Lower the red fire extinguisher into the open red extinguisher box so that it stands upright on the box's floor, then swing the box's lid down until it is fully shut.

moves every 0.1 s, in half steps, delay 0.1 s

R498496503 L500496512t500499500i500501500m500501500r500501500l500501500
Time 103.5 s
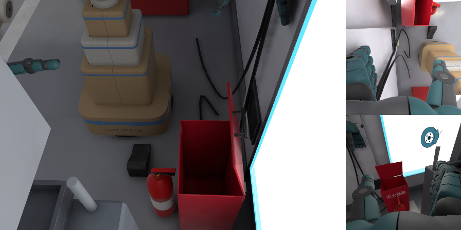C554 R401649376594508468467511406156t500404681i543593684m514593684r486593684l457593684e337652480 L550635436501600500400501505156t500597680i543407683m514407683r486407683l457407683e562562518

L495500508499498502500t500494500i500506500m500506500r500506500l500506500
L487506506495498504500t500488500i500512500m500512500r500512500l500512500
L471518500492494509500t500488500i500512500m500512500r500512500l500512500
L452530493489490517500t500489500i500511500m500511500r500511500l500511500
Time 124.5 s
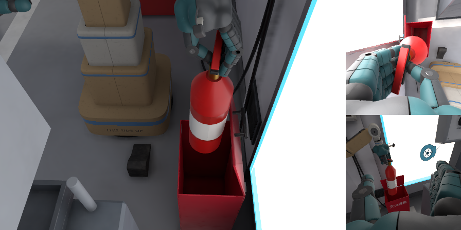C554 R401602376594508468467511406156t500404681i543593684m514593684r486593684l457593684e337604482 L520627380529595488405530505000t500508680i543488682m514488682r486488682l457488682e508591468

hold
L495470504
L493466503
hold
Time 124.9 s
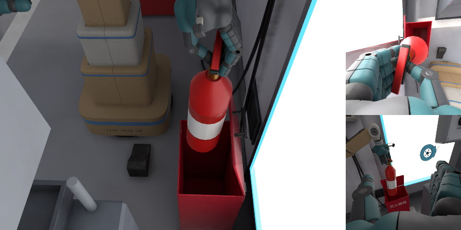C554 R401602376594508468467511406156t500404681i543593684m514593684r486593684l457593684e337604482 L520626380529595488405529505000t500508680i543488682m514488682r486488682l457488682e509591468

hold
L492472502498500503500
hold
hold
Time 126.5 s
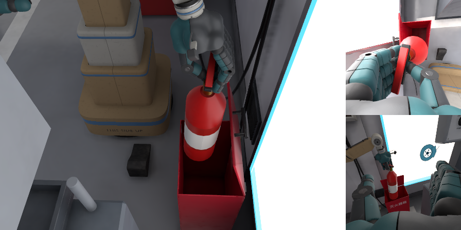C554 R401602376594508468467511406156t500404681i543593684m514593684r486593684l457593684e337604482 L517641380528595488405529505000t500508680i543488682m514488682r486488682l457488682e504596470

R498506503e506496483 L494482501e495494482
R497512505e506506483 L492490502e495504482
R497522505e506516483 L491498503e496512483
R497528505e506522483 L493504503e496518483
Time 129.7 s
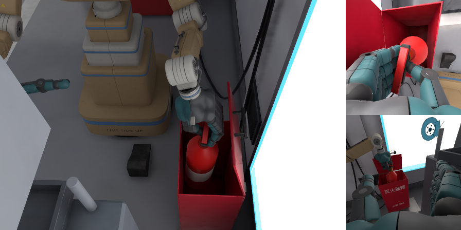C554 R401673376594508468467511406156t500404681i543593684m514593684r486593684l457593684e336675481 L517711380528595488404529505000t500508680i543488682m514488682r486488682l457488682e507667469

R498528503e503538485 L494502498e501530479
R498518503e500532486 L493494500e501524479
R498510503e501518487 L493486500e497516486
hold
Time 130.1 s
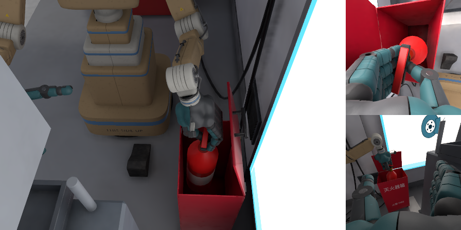C554 R401677376594508468467511406156t500404681i543593684m514593684r486593684l457593684e335683480 L517716380529595488405529505000t500508680i543488682m514488682r486488682l457488682e508675468

hold
L496470500
hold
hold
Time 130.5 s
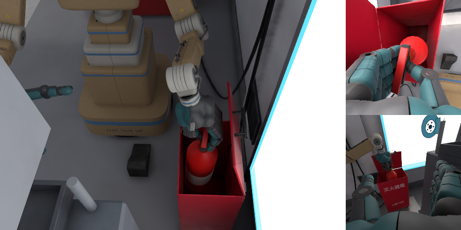C554 R401677376594508468467511406156t500404681i543593684m514593684r486593684l457593684e335683480 L517716380528595488404529505000t500508680i543488682m514488682r486488682l457488682e508674468

L496476500
L499488497
L502502494
L508520491498500503500
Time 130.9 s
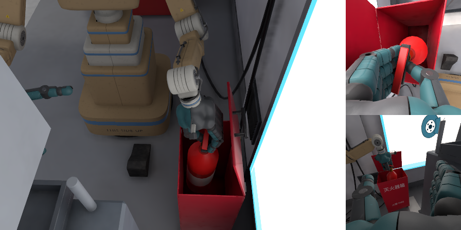C554 R401677376594508468467511406156t500404681i543593684m514593684r486593684l457593684e335683480 L518719379528595488404529505000t500508680i543488682m514488682r486488682l457488682e508674468

L513532487
L516544486
L516548482496500502500
L516550482
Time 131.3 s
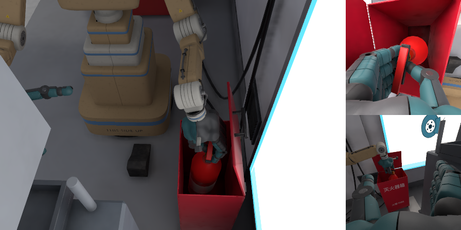C554 R401677376594508468467511406156t500404681i543593684m514593684r486593684l457593684e335683480 L522734375528595488404529505000t500508680i543488682m514488682r486488682l457488682e506675467

R497496505 L515546484
L511538490
L506530494496500502500
L499524497
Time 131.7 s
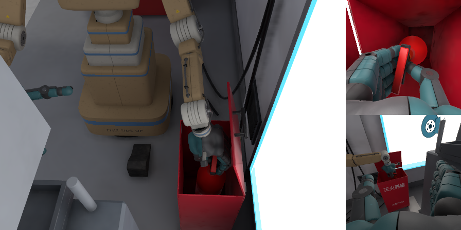C554 R401677376594508468467511406156t500404681i543593684m514593684r486593684l457593684e335683481 L526752373528595488404529505000t500508680i543488682m514488682r486488682l457488682e503673464

L497518501
L497514501496500502500
L497512501
L494508506
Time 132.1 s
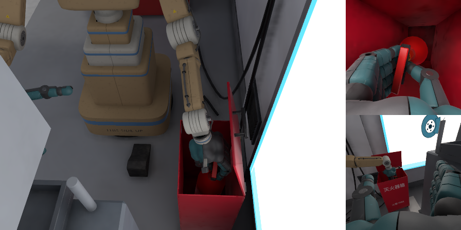C554 R401677376594508468467511406156t500404681i543593684m514593684r486593684l457593684e335683481 L526761373528595488404529505000t500508680i543488682m514488682r486488682l457488682e500671461

L495500508495500504500
L495490516493502503500
L493482522492502502500
L491484525492502502500
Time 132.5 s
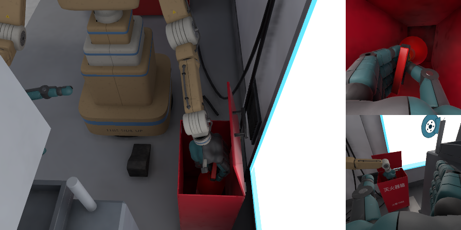C554 R401677377594508468467511406156t500404681i543593684m514593684r486593684l457593684e335683481 L526765376528595485405529505000t500508680i543488682m514488682r486488682l457488682e501676467

R499496502 L492484523491502503500
L491486525492502505500
L492486523495504504500
L493486515496502502500
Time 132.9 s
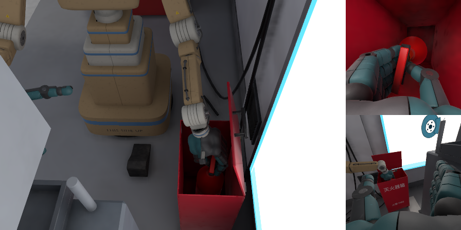C554 R401677376594508468467511406156t500404681i543593684m514593684r486593684l457593684e335683480 L525765381528594479404529505000t500508680i543488682m514488682r486488682l457488682e504683476

L496484507
hold
hold
L499500502500500500500t500484491i500504498m500504498r500504498l500504498
Lt500495497i500501499m500501499r500501499l500501499
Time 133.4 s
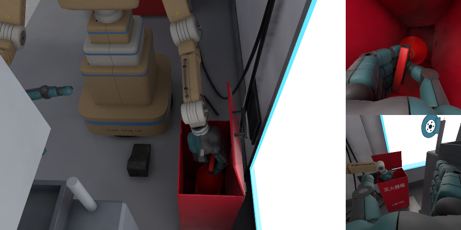C554 R401677376594508468467511406156t500404681i543593684m514593684r486593684l457593684e335683480 L525766381528593478405530504000t500507679i543488682m514488682r486488682l457488682e503683477

Lt500502501i500499500m500499500r500499500l500499500
Lt500503501i500499500m500499500r500499500l500499500
Lt500503501i500498500m500498500r500498500l500498500
Lt500503500i500497500m500497500r500497500l500497500
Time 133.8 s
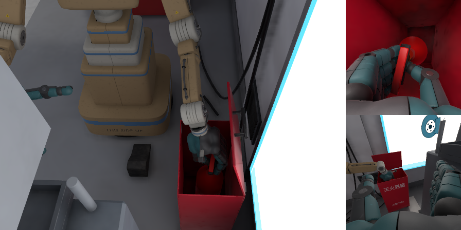C554 R401677376594508468467511406156t500404681i543593684m514593684r486593684l457593684e335683480 L525766381529593478405530504000t500508680i543487682m514487682r486487682l457487682e503683476

Lt500509500i500494500m500494500r500494500l500494500
Lt500519500i500488501m500488501r500488501l500488501
Lt500527499i500483501m500483501r500483501l500483501
Lt500528499
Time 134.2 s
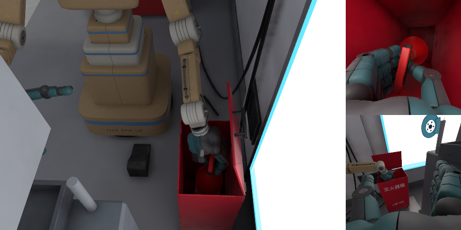C554 R401677376594508468467511406156t500404681i543593684m514593684r486593684l457593684e335683480 L525765381528593478405530504019t500521680i543476683m514476683r486476683l457476683e503683476

Lt500524499i500493501m500493501r500493501l500493501
Lt500518499i500499501m500499501r500499501l500499501
L499502509502500501500t500508500i500502501m500502501r500502501l500502501
Lt500495501i500502500m500502500r500502500l500502500
